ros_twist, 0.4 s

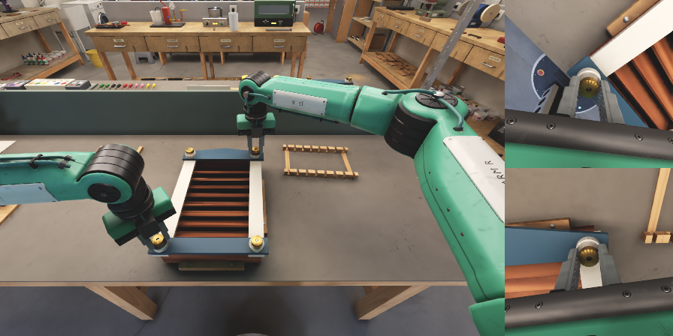R 685 -9 102, 1 -1 -100, 9 -100 1, 24. L 362 214 104, 0 0 -100, 65 -76 0, 25. Base. Head 0 44. Camera 136 1 543, 72 0 -70, 0 -100 0

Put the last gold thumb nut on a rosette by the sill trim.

right_twist: {linear: {x: 0.000, y: -0.003, z: -0.001}, angular: {x: 0.02, y: -0.03, z: -2.15}}
right_gripper: {position: 0.000}
left_twist: {linear: {x: 0.001, y: 0.000, z: -0.001}, angular: {x: -0.01, y: -0.01, z: -2.13}}
left_gripper: {position: 0.000}
cmd_vel: {linear: {x: 0.000, y: 0.000}, angular: {z: 0.000}}
head: {pan: 0.00, tilt: 0.00}
